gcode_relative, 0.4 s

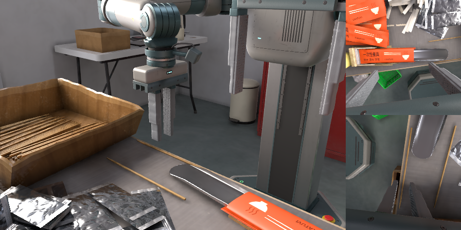R 613 -46 54, 0 0 -100, 100 0 0, 29. L 676 255 228, 0 0 -100, 0 -100 0, 128. Camera 1104 441 366, -69 -63 -36, -68 74 0

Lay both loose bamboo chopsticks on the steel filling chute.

T1 G91 G1 X0.5 Y-0.5 Z-24.1
